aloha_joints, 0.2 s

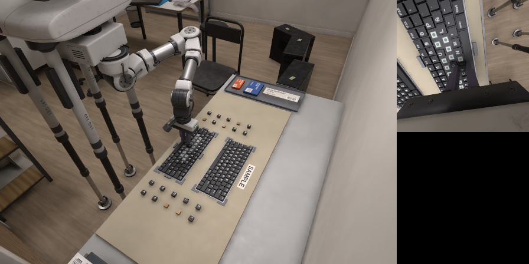R joints -66 98 96 143 90 80 20, 535 -25 37, 0 0 -100, -99 11 0, 17. Torso joints 618. Base. Camera 921 -640 807, -33 62 -71, 91 42 -5
[-1.151, 1.705, 1.679, 2.492, 1.573, 1.396, 0.344, 0.15, 0.618, 0.000, 0.000, 0.000]

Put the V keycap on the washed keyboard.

[-1.149, 1.702, 1.686, 2.489, 1.579, 1.394, 0.345, 0.13, 0.618, 0.000, 0.000, 0.000]
